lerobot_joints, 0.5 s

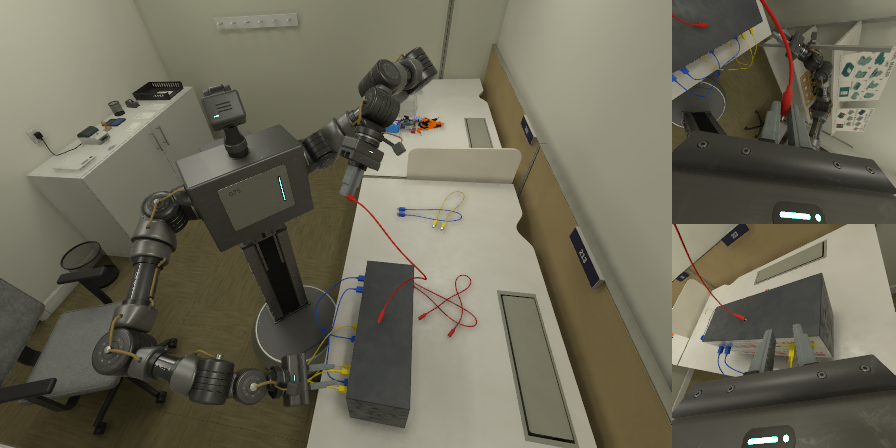R joints 70 35 -76 86 -38 13 -96, 630 -62 292, 21 84 -49, 86 -40 -31, 26. L joints 151 52 -107 124 -43 36 23, 411 157 639, 26 -64 -72, 8 -73 68, 12. Torso joints 810. Base. Camera 925 -137 1127, -63 31 -71, 52 85 -9
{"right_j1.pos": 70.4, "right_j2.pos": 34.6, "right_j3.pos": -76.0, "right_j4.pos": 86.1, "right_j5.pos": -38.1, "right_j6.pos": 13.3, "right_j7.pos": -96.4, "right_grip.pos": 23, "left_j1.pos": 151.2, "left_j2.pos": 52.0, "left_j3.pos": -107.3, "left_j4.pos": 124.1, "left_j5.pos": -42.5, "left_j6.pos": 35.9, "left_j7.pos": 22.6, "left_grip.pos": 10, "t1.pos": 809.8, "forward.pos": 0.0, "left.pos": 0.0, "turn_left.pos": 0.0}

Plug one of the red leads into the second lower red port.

{"right_j1.pos": 78.2, "right_j2.pos": 28.6, "right_j3.pos": -76.6, "right_j4.pos": 69.7, "right_j5.pos": -43.8, "right_j6.pos": 35.1, "right_j7.pos": -99.3, "right_grip.pos": 23, "left_j1.pos": 142.4, "left_j2.pos": 43.4, "left_j3.pos": -114.9, "left_j4.pos": 132.5, "left_j5.pos": -45.2, "left_j6.pos": 6.2, "left_j7.pos": -22.2, "left_grip.pos": 0, "t1.pos": 809.8, "forward.pos": 0.0, "left.pos": 0.0, "turn_left.pos": 0.0}
